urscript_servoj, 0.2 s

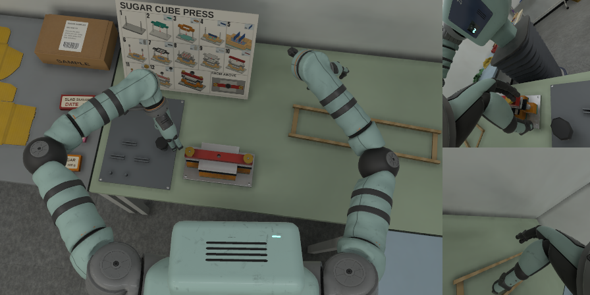R joints 69 38 -43 75 152 143 -142, 616 -256 198, 0 0 -100, 44 -90 0, 81, tips 12 -11 103, 20 89 104, 6 90 105. L joints 77 59 -74 90 155 -101 -68, 435 185 155, 1 0 -100, 77 63 1, 50, tips 12 -8 104, 20 -71 106, 5 -71 106. Torso joints 262. Base. Camera 83 21 1234, 29 1 -96, 4 -100 0
servoj([1.2083, 0.6549, -0.7556, 1.3113, 2.6583, 2.5006, -2.4761]) # right
rq_move(0) # right
set_thumb([0.012, -0.011, 0.103]) # right
set_index([0.020, 0.089, 0.104]) # right
set_middle([0.006, 0.090, 0.105]) # right
servoj([1.3355, 1.0295, -1.2980, 1.5742, 2.7069, -1.7584, -1.1840]) # left
rq_move(97) # left
set_thumb([0.012, -0.008, 0.104]) # left
set_index([0.020, -0.071, 0.106]) # left
set_middle([0.005, -0.071, 0.106]) # left
set_torso([0.262])
set_base([0.000, 0.000, 0.0000])

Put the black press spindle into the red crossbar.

set_thumb([0.013, -0.010, 0.104]) # right
set_middle([0.005, 0.089, 0.105]) # right
servoj([1.3012, 1.0817, -1.2786, 1.5860, 2.6744, -1.6647, -1.1397]) # left
rq_move(96) # left
set_thumb([0.013, -0.008, 0.104]) # left
